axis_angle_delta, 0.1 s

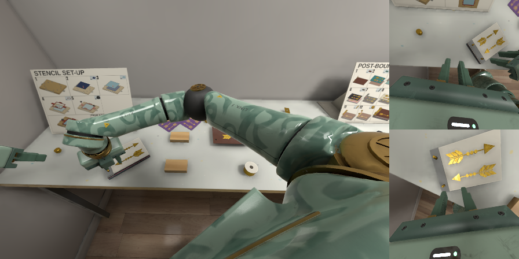R 507 57 79, 23 5 -97, 3 -100 -5, 34. L 583 222 170, 34 -33 -88, -70 -71 0, 19. Base. Head -34 47. Camera 127 -44 536, 56 -38 -73, -56 -83 0

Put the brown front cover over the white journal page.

right position: -1.5 -5.2 0.6; rotation: 0.87 -0.21 -0.45 6.4; gripper: 3.9
left position: 0.0 0.0 0.0; rotation: 0.98 -0.11 0.16 0.1
base: 0.0 0.0 0.0
